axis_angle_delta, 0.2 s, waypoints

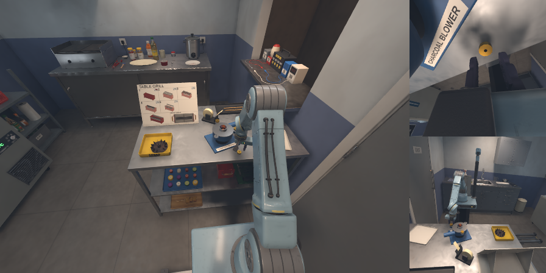R 590 -83 911, 1 0 -100, -31 -95 0, 34. Base. Head -6 44. Camera 21 176 1582, 71 -7 -70, -10 -100 0

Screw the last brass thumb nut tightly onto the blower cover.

position: 0.0 0.1 -0.4; rotation: 0.00 -0.03 1.00 0.6
base: 0.0 0.0 0.0
